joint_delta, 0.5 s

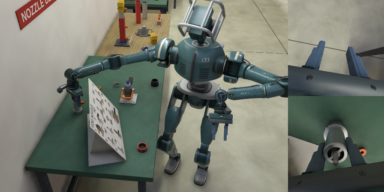R joints 60 63 -40 50 -115 98 -2, 462 -621 75, -1 -1 -100, -31 -95 1, 40. L joints 110 57 -117 134 51 -81 -79, 448 252 137, 60 22 -77, 33 -94 -1, 44. Torso joints 342. Base. Camera 1481 347 1114, -72 -36 -59, -44 90 -1

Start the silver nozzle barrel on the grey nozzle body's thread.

R523574514595536580460490 B500500500
